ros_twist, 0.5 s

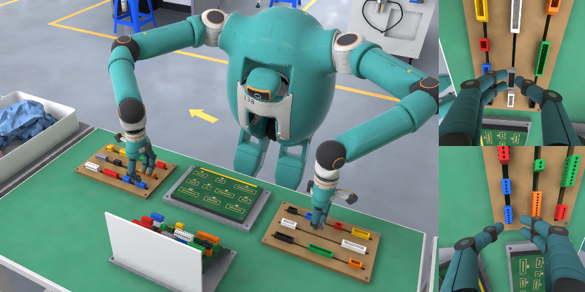R 524 -238 63, -5 0 -100, -100 1 5, 26, tips 0 -22 145, 12 21 147, -12 21 147. L 475 302 64, -4 0 -100, 100 0 -4, 10, tips 0 13 145, 12 -14 146, -12 -14 146. Base. Camera 1302 399 880, -73 -35 -58, -44 90 2

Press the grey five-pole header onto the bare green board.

right_twist: {linear: {x: 0.000, y: 0.000, z: 0.000}, angular: {x: 0.00, y: 0.00, z: 0.00}}
right_gripper: {position: 0.026}
right_thumb: {thumb_x: 0.000, thumb_y: 0.000, thumb_z: 0.000}
right_index: {index_x: 0.000, index_y: 0.000, index_z: 0.000}
right_middle: {middle_x: 0.000, middle_y: 0.000, middle_z: 0.000}
left_twist: {linear: {x: -0.013, y: -0.216, z: 0.029}, angular: {x: 0.00, y: 0.02, z: 0.00}}
left_gripper: {position: 0.000}
left_thumb: {thumb_x: 0.000, thumb_y: 0.000, thumb_z: 0.000}
left_index: {index_x: 0.000, index_y: 0.000, index_z: 0.000}
left_middle: {middle_x: 0.000, middle_y: 0.000, middle_z: 0.000}
cmd_vel: {linear: {x: 0.000, y: 0.000}, angular: {z: 0.000}}
